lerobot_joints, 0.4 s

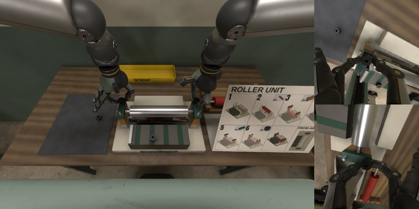R joints 125 36 -117 122 -71 22 155, 445 -163 137, -1 0 -100, 95 31 -1, 24, tips 0 -22 145, 23 102 129, 0 20 147, -23 102 129. L joints 132 30 -124 123 -62 23 -72, 445 147 137, 0 1 -100, 35 -94 -1, 22, tips 0 21 144, 23 -101 131, 0 -19 146, -23 -101 131. Torso joints 712. Base. Head 0 55. Camera 127 0 557, 57 0 -82, 0 -100 0
{"right_j1.pos": 125.1, "right_j2.pos": 35.8, "right_j3.pos": -116.6, "right_j4.pos": 121.7, "right_j5.pos": -71.1, "right_j6.pos": 21.9, "right_j7.pos": 154.6, "right_grip.pos": 19, "right_thumb_x.pos": 0.0, "right_thumb_y.pos": -21.6, "right_thumb_z.pos": 145.3, "right_index_x.pos": 23.0, "right_index_y.pos": 102.3, "right_index_z.pos": 128.9, "right_middle_x.pos": 0.0, "right_middle_y.pos": 19.8, "right_middle_z.pos": 146.5, "right_ring_x.pos": -23.0, "right_ring_y.pos": 102.2, "right_ring_z.pos": 128.8, "left_j1.pos": 131.6, "left_j2.pos": 29.8, "left_j3.pos": -124.3, "left_j4.pos": 122.7, "left_j5.pos": -62.1, "left_j6.pos": 23.4, "left_j7.pos": -71.6, "left_grip.pos": 17, "left_thumb_x.pos": 0.0, "left_thumb_y.pos": 20.8, "left_thumb_z.pos": 144.1, "left_index_x.pos": 23.0, "left_index_y.pos": -101.1, "left_index_z.pos": 130.6, "left_middle_x.pos": 0.0, "left_middle_y.pos": -18.9, "left_middle_z.pos": 145.6, "left_ring_x.pos": -23.0, "left_ring_y.pos": -101.0, "left_ring_z.pos": 130.7, "t1.pos": 711.8, "forward.pos": 0.0, "left.pos": 0.0, "turn_left.pos": 0.0, "pan.pos": 0.0, "tilt.pos": 54.9}

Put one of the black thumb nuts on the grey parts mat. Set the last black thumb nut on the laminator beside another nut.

{"right_j1.pos": 125.9, "right_j2.pos": 35.4, "right_j3.pos": -117.5, "right_j4.pos": 122.0, "right_j5.pos": -70.2, "right_j6.pos": 21.8, "right_j7.pos": 135.7, "right_grip.pos": 4, "right_thumb_x.pos": 0.0, "right_thumb_y.pos": 0.0, "right_thumb_z.pos": 136.0, "right_index_x.pos": 23.0, "right_index_y.pos": 95.6, "right_index_z.pos": 134.7, "right_middle_x.pos": 0.0, "right_middle_y.pos": -11.2, "right_middle_z.pos": 131.4, "right_ring_x.pos": -23.0, "right_ring_y.pos": 95.8, "right_ring_z.pos": 134.3, "left_j1.pos": 130.7, "left_j2.pos": 30.2, "left_j3.pos": -123.3, "left_j4.pos": 122.5, "left_j5.pos": -63.2, "left_j6.pos": 23.2, "left_j7.pos": -52.6, "left_grip.pos": 4, "left_thumb_x.pos": 0.0, "left_thumb_y.pos": 1.4, "left_thumb_z.pos": 136.3, "left_index_x.pos": 23.0, "left_index_y.pos": -89.6, "left_index_z.pos": 139.1, "left_middle_x.pos": 0.0, "left_middle_y.pos": 9.5, "left_middle_z.pos": 132.1, "left_ring_x.pos": -23.0, "left_ring_y.pos": -90.2, "left_ring_z.pos": 139.2, "t1.pos": 712.1, "forward.pos": 0.0, "left.pos": 0.1, "turn_left.pos": 0.0, "pan.pos": 0.0, "tilt.pos": 55.0}
